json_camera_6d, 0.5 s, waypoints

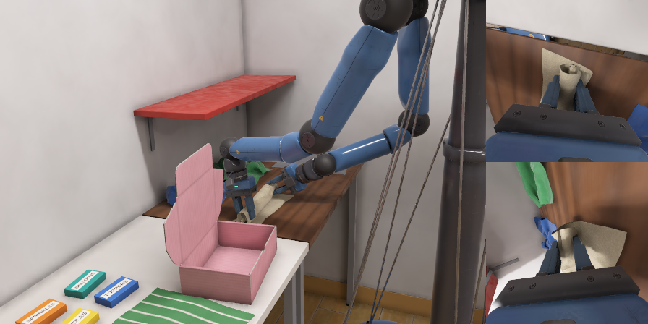R 104 93 1662, -77 37 51, 48 88 8, 27. L 12 172 1487, 22 96 19, -88 11 47, 29. Base. Camera 642, -5 -95 -31
{"right": {"position": [0.104, 0.093, 1.662], "rotation": [0.419, -0.308, 0.854, 0.476, 0.876, 0.082], "gripper": 0.027}, "left": {"position": [0.012, 0.172, 1.487], "rotation": [-0.429, 0.266, -0.863, -0.876, 0.109, 0.469], "gripper": 0.029}, "base": [0.000, 0.000, 0.000]}

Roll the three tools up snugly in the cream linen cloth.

{"right": {"position": [0.104, 0.091, 1.663], "rotation": [0.424, -0.300, 0.854, 0.470, 0.879, 0.075], "gripper": 0.048}, "left": {"position": [0.012, 0.173, 1.487], "rotation": [-0.431, 0.263, -0.863, -0.875, 0.112, 0.471], "gripper": 0.019}, "base": [0.000, 0.000, 0.000]}
